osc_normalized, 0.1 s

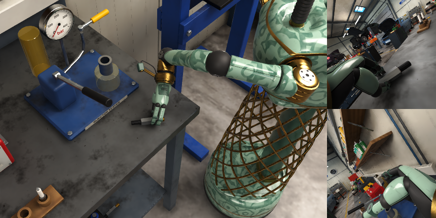R 433 -145 366, 29 95 -8, 96 -28 9, 81, tips 13 -10 103, 18 89 104, 3 90 105. L 472 158 13, 25 40 -88, 12 -92 -38, 15, tips 16 -29 102, 20 -57 105, 5 -57 105. Camera 490 827 1011, -4 -58 -82, -100 4 2

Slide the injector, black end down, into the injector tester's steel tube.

[0.002, 0.003, 0.000, 0.000, 0.000, 0.000, -1.00, 0.000, 0.000, 0.000, 0.000, 0.000, 0.000, 0.000, 0.000, 0.000, 0.002, 0.002, 0.012, 0.000, 0.000, 0.000, 0.99, 0.000, 0.000, 0.000, 0.000, 0.000, 0.000, 0.000, 0.000, 0.000]
